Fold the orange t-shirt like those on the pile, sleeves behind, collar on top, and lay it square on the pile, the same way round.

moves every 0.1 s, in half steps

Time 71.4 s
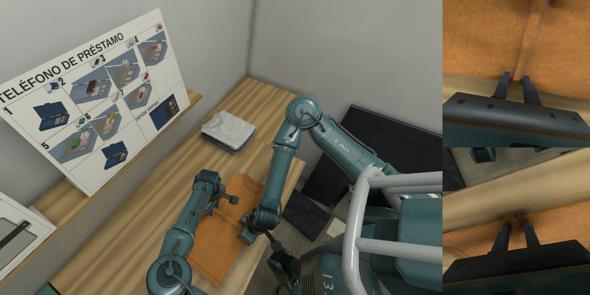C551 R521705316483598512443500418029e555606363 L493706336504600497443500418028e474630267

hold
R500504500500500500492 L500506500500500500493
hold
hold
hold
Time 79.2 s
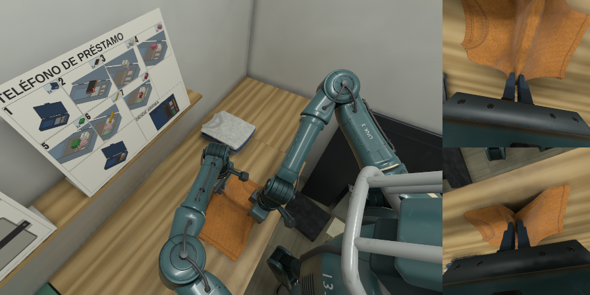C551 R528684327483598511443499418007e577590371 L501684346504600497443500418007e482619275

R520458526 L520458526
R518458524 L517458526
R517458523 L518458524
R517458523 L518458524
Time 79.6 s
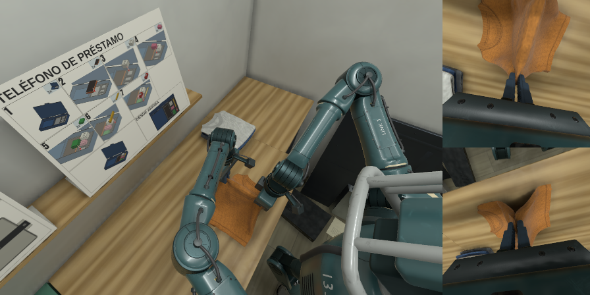C551 R533674332483598511443499418007e589587374 L505674352504600497443500418007e488616280

R515458522 L518456524
R515456522503500500500 L520456523
R515456522 L518456524
R514456520e545492498 L515456522
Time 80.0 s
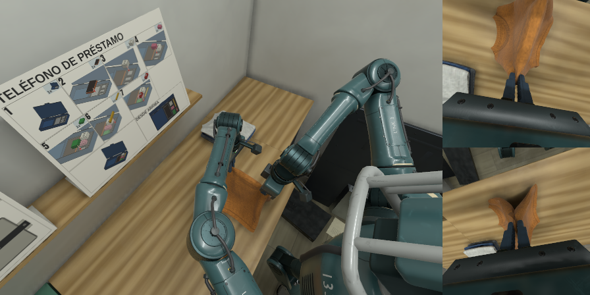C551 R536664337483598512443500418007e601586375 L509664357504600497443500418007e496613285

R512456519e544492496 L515458519
R511458518 L511458515
R509460516 L506460511
R509460516501496499500 L502460507501494499500
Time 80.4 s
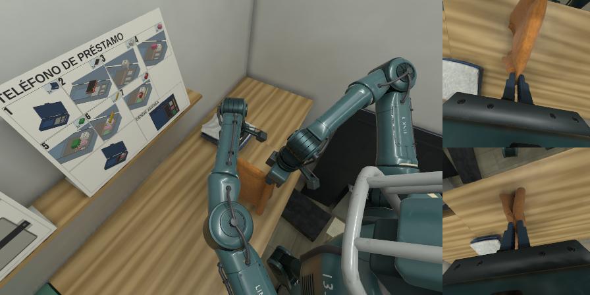C551 R539655341483598512443500418007e609585375 L511655361504600497443500418007e504609288

R508460515503490497500 L497460503504490498500
R505462512504488498500 L494460500504488498500e503474494
R502460513504486498500 L494460500504486498500
R504462514505486497500 L494462500504486498500
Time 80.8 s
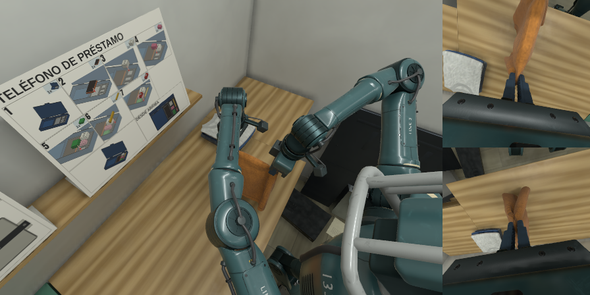C551 R540646344483598513451503413007e614585374 L510646361506600500451503413007e505604287

R502468515505486497500 L491466498503486497500
R501474514504486498500 L493474496504484496500
R501480514504484498500 L496482496505484497500
R501488514507482498500 L496488499506482500500
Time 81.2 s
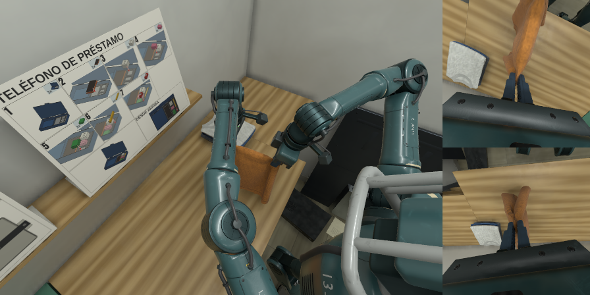C551 R540640348483598514461506408007e616586374 L509640361508600504461507408007e502602285

R498492514508478500500e510500501 L496492499507478501500
R498494514509476502500e513504501 L497494497509476502500
R497494516510476504500e513510504 L496494496509476502500
R497494516509476502500e512512505 L497494497509476502500
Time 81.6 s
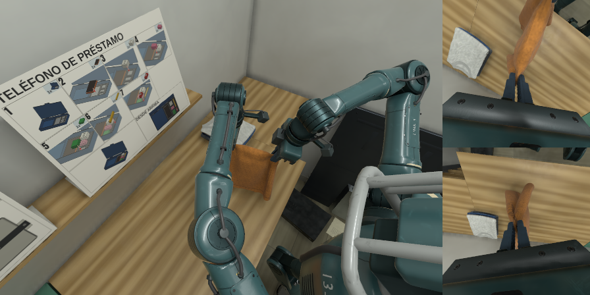C551 R540638351479596517478513403007e618587375 L508638360504599512478512403007e497599281

R498494514509476502500e513510504 L497494497509476502500
R497494516509476502500 L497494495509476502500
R497494516509476502500 L498494493509476502500
R497496516509476502500 L498496493509476502500
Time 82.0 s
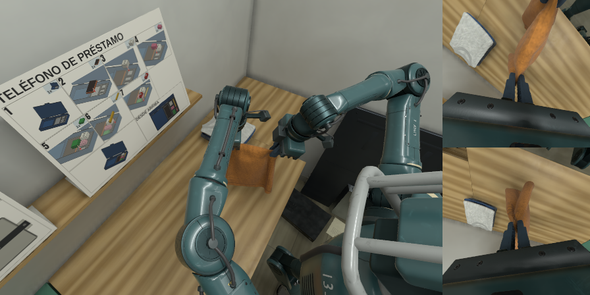C551 R539637355474595519496519402007e621589376 L507637359499598519496519402007e492596276

R497496516509476502500 L498496493507476501500
R497494516509476502500 L500496494508476500500e490482481
R497494516509476502500 L500496492509476502500
R494496516509476502500 L501496490509476502500
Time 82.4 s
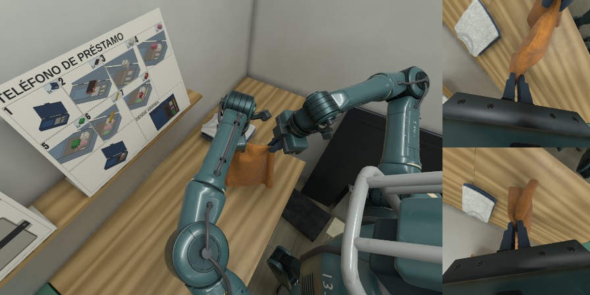C551 R538636358468593520514525404007e624593377 L507636358494597525514525404006e490593272

R494496516509476502500 L500494492509476502500
R494496516510476501500 L500496492509476502500
R495496517509476502500 L501496490509476502500
R494496516509476502500 L502496489507476501500
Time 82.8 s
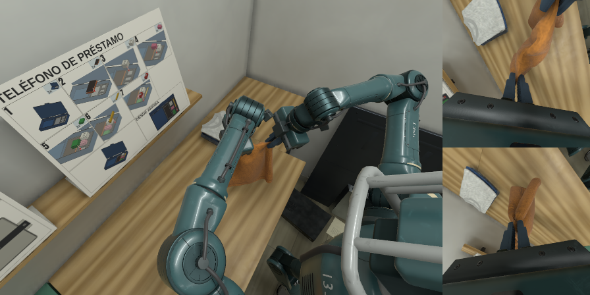C551 R537635362463591519531532410007e626596378 L507635355487595530531532411006e489590269

R492498517509476502500e511508499 L504498490507476501500
R492498517509476502500 L502498489509476502500
R494496516509476502500 L504496487509476502500
R492496515509476502500 L504496487509476502500
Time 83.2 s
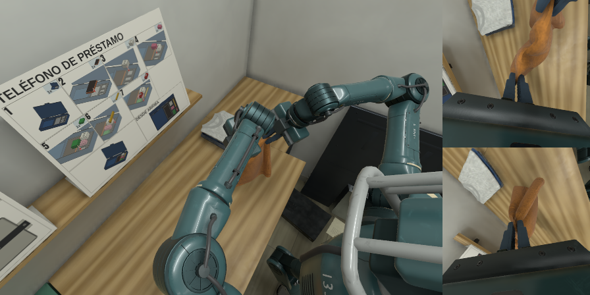C551 R535635365458589518546538420007e628599378 L508635353479592532546538420006e489587266

R491498516509476502500 L505498486509476502500e508478488
R490498518509476502500 L505498486509476502500e508478488
R491498519510476504500 L506498484509476502500e508480491
R492498517509476502500 L506498484507476501500e509482492
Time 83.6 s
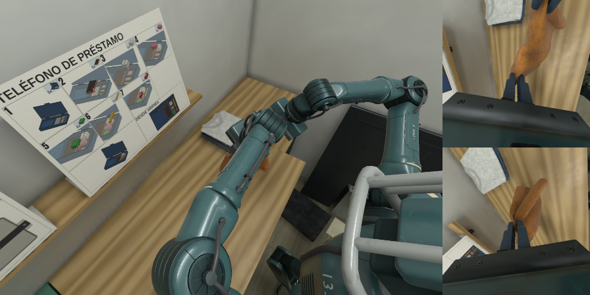C551 R533634369453587516559544433007e630601379 L509634350471590534559545433006e490582264

R491498516509478502500 L506498484507476501500
R489498515509480502500 L506500484507478501500
R491500513507482501500 L505500486507482501500
R495500509504486501500 L504500490504488501500
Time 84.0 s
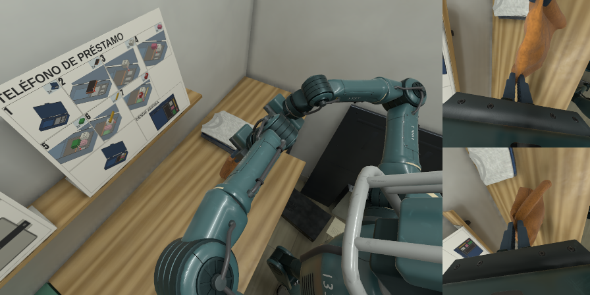C551 R531634373449585513568549446007e631603380 L511634346465587534569549446006e492579263

R497500506501492501500 L503498494501492501500
R499500501501496501500 L501498499501496501500
L500500500
R500498500
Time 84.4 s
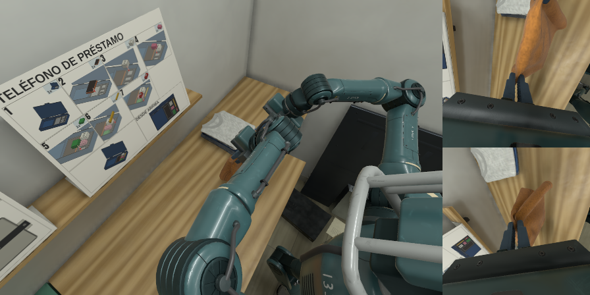C551 R531634373448585512570550449007e631604380 L511634346463586534570550449006e493578263

hold
R500500500
hold
hold
